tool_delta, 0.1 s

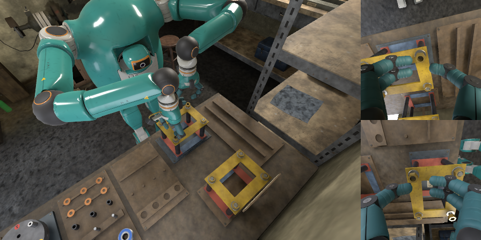R -53 536 354, 0 100 0, -59 0 80, 27, tips 0 -23 129, 12 21 130, -12 22 131. L 8 538 505, 0 100 -1, 92 0 39, 27, tips 0 22 129, 12 -21 131, -12 -21 131. Base. Camera 705, -4 80 60, 100 5 0

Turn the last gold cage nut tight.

R500492500501500449499t500500500i500501500m500500500 L500500500500500500501t500500500i500500500m500500500
